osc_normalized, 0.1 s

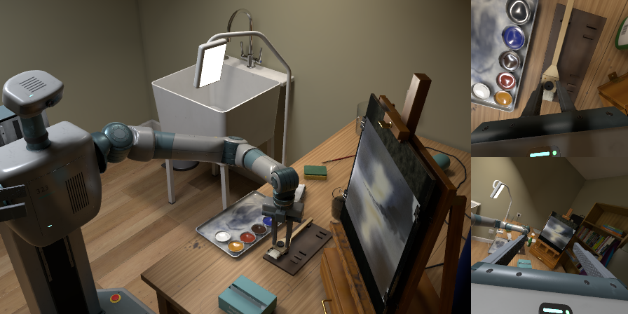R 459 -235 597, 42 91 -7, 87 -37 33, 128. L 591 480 52, 0 0 -100, 93 38 0, 34. Base. Camera 1231 -493 1147, -55 63 -54, 76 65 -1

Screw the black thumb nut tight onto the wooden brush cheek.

[0.000, 0.000, 0.000, 0.000, 0.000, 0.000, -1.00, 0.000, 0.000, -0.002, -0.001, -0.001, 0.160, 0.47, 0.000, 0.000, 0.000]
